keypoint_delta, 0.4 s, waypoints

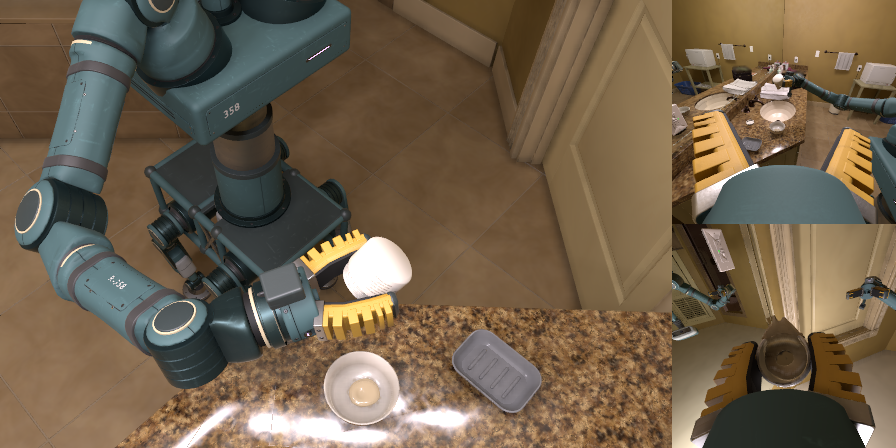R 46 538 307, 94 -15 31, -31 0 95, 49. L 308 421 742, -55 7 -83, -83 11 55, 87. Camera 890, 1 82 57, 100 -2 0

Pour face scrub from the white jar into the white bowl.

R499556498497499508502498491 L499499498500500499500500499
